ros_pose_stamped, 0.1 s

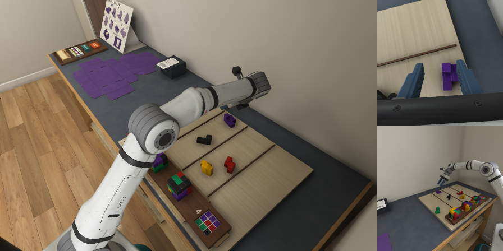R 747 -31 129, 26 58 -77, 91 -41 0, 47. Camera 89 -397 725, 54 49 -69, 62 -78 -6
pose: {position: {x: 0.7467, y: -0.0310, z: 0.1293}, orientation: {x: -0.791, y: -0.512, z: -0.282, w: 0.181}}
gripper: {position: 0.0469}

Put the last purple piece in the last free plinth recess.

pose: {position: {x: 0.7644, y: -0.0348, z: 0.1157}, orientation: {x: -0.781, y: -0.498, z: -0.319, w: 0.201}}
